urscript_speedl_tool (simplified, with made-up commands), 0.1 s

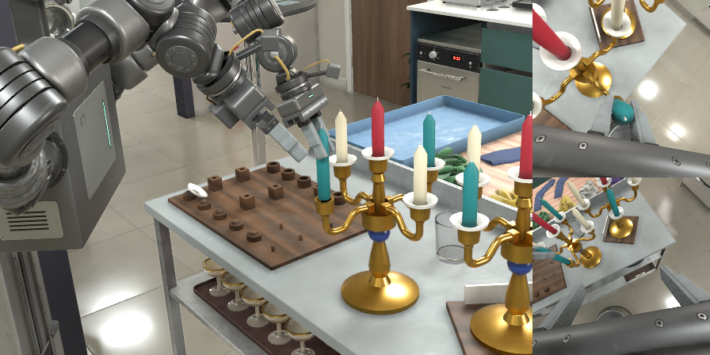R -3 364 1023, 56 78 28, 35 8 -93, 110. L 77 510 1342, 38 90 -20, -47 0 -88, 24. Camera 889, -3 39 92, 100 7 0

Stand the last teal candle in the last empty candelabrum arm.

right: speedl(in_tool([0.000, 0.000, 0.000, 0.00, 0.00, 0.00]), a=5)
right: rq_move(0)
left: speedl(in_tool([-0.012, -0.001, 0.024, 0.00, 0.00, 0.00]), a=5)
left: rq_move(255)
